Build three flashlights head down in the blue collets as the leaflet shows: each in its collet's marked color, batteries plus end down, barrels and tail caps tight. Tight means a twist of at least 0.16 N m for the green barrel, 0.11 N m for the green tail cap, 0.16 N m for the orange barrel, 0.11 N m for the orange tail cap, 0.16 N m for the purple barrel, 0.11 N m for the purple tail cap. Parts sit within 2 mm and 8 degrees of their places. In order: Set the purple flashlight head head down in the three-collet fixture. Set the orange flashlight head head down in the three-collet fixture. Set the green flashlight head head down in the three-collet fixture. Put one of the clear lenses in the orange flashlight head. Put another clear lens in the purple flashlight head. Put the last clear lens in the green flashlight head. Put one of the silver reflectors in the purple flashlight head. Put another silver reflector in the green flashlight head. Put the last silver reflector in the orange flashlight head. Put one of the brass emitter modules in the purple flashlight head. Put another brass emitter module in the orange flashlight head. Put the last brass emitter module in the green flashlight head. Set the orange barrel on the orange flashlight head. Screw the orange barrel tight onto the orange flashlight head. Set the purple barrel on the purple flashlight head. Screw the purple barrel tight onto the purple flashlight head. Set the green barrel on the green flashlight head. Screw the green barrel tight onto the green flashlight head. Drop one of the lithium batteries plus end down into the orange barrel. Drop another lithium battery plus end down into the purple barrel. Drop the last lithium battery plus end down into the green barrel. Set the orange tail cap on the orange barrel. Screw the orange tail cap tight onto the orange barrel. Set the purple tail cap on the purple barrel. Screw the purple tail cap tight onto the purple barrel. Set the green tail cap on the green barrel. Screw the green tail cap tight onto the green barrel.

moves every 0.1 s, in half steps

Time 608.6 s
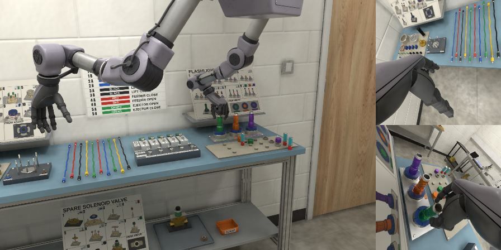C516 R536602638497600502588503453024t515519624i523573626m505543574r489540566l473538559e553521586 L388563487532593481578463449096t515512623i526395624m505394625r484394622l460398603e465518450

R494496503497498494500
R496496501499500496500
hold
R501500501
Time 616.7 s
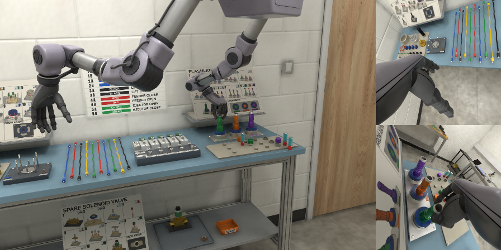C516 R536602638500600500592500461011t514528624i522563625m505545563r488542556l472540551e550520586 L388563487532593481578463449096t515512623i526395624m505394625r484394622l460398603e465518450

R500500500
Ri499489497l500501499
Rt502506499i500495499
R500500500500498500500t500499500i500499500l500499500
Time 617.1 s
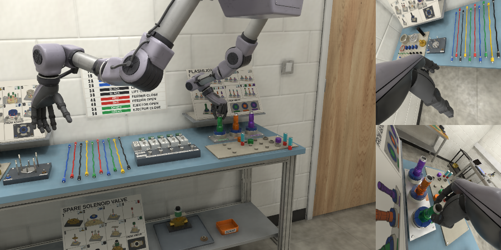C516 R536601639500600500592500461011t515528624i522564626m505545563r488542556l472540551e550520586 L388563487532593481578463449096t515512623i526395624m505394625r484394622l460398603e465518450

Ri500500499l500499501
Rt500499500i500500499
R500500500500488500500i500501500
R500500500500468500500t500499500i500501500
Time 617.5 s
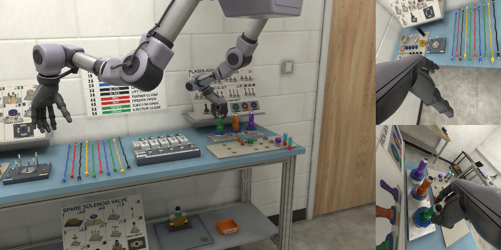C516 R536601639500600500594500467014t514526624i522565626m505545563r488542556l472539552e551521585 L388563487532593481578463449096t515512623i526395624m505394625r484394622l460398603e465518450

R501502499500440500500t500495500i500506500m500500501r500500501l500500501
R503502497501412501500m500499505r500499505l500499504
R506502497501396501500t501497500m500498507r500499505l500499505
R506500497503390500500m500499507r500499505l500499505
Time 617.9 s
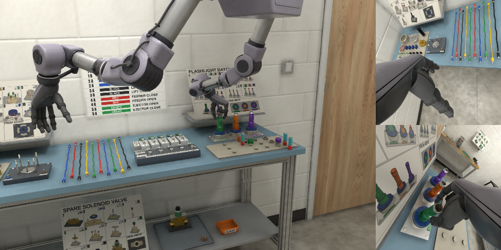C516 R537602638500600499596501527020t515522624i523571625m505543569r488541561l473538556e559528573 L388563487532593481578463449096t515512623i526395624m505394625r484394622l460398603e465518450

R504500502503388500500m500500506r500499505l500499504
R504500502501386501500r500499504
R504500504501388501500
R504500504501386501500
